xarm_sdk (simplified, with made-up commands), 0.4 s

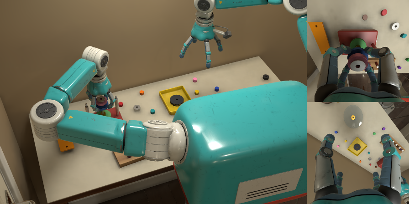R 419 11 306, 0 0 -100, 0 100 0, 126, tips 0 -73 123, 72 0 123, 0 72 123, -72 0 123. L 415 386 147, 0 0 -100, 76 -65 0, 45, tips 0 29 123, 29 0 122, 0 -29 122, -29 0 122. Base. Camera -665 475 1230, 68 -18 -71, -26 -97 0
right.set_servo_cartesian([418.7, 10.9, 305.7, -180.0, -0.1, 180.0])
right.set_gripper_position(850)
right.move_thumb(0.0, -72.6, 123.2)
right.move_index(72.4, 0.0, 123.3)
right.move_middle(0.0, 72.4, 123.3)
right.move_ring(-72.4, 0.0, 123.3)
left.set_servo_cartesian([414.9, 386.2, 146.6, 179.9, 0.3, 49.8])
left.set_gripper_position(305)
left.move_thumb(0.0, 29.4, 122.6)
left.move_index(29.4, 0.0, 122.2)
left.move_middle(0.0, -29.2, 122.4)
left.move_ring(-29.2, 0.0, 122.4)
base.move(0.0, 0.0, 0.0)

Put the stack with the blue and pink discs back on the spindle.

right.set_servo_cartesian([418.6, 10.8, 305.7, -180.0, -0.1, 180.0])
left.set_servo_cartesian([414.9, 385.7, 126.4, 179.9, 0.3, 49.8])
left.set_gripper_position(205)
left.move_thumb(0.0, 21.6, 120.2)
left.move_index(19.4, 1.0, 119.2)
left.move_middle(0.0, -17.5, 119.0)
left.move_ring(-18.3, 1.0, 118.6)
